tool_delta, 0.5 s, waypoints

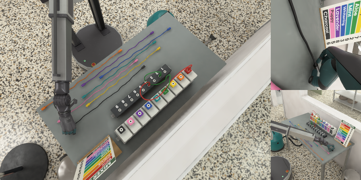R -404 947 4, -49 77 -41, 64 0 -77, 7, tips 17 29 104, 18 67 105, 6 36 87, -8 31 78, -18 32 70. Base. Camera 948, 2 96 27, 100 -2 0

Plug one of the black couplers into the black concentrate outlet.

R501500501500500500493t500505500i500493499m499500500r500500500l500500500
